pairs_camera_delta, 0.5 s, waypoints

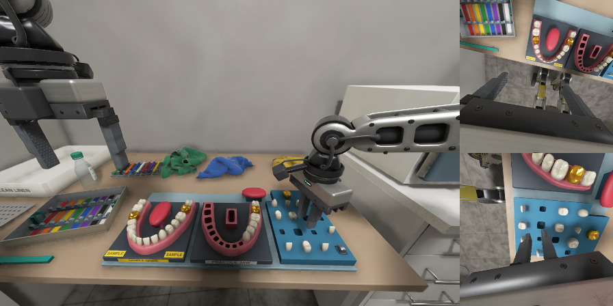R 183 155 365, 0 90 43, -28 -42 86, 20. L -241 12 254, 0 90 43, 100 0 -1, 110. Base. Camera 394, 0 -90 -43

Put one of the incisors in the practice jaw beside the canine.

R: position x=+78 y=+17 z=+21 rotation rx=-0.1 ry=+16.1 rz=+7.6 | L: position x=+0 y=+0 z=+0
